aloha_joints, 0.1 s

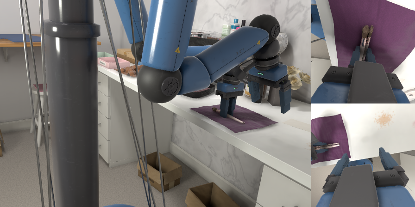R joints 2 -16 134 1 -95 -2, 397 -224 884, 38 0 -93, 0 -100 0, 94. L joints -31 13 83 0 -96 122, 454 -12 763, 0 0 -100, 100 1 0, 22. Torso joints 672. Base. Camera -302 -709 1126, 50 80 -32, 86 -51 6
[-0.548, 0.226, 1.448, 0.000, -1.671, 2.127, 0.23, 0.036, -0.283, 2.333, 0.014, -1.662, -0.031, 1.00, 0.672, 0.000, 0.000, 0.000]

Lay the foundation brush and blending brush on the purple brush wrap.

[-0.548, 0.226, 1.452, 0.000, -1.675, 2.127, 0.13, 0.036, -0.283, 2.333, 0.014, -1.662, -0.031, 1.00, 0.672, 0.000, 0.000, 0.000]
